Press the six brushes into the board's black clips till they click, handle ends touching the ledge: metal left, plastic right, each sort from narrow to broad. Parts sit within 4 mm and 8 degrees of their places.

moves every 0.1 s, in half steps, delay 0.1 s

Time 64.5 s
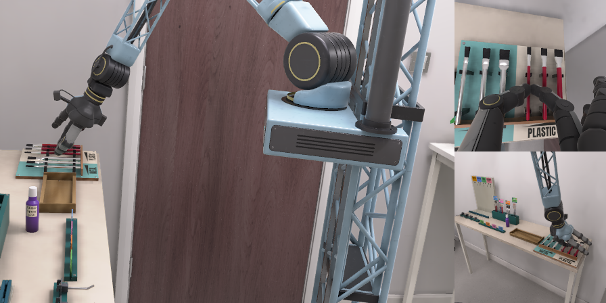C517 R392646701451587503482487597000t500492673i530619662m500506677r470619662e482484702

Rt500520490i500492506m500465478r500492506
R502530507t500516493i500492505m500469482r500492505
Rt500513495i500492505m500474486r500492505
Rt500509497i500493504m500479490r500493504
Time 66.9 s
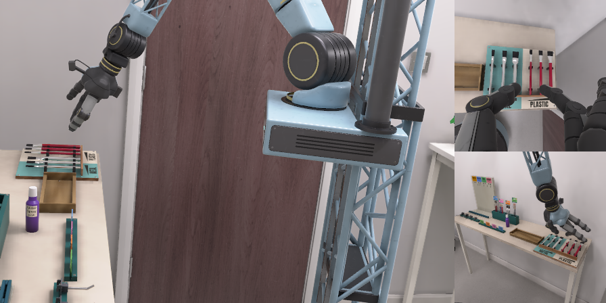C517 R402623699452587503482487598036t500469676i530625657m500528678r470624657e496464693

hold
hold
hold
hold
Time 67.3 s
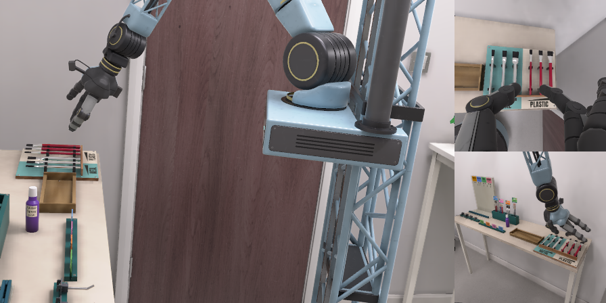C517 R402623699452587503482487598036t500469676i530625657m500528678r470624657e496464693

done
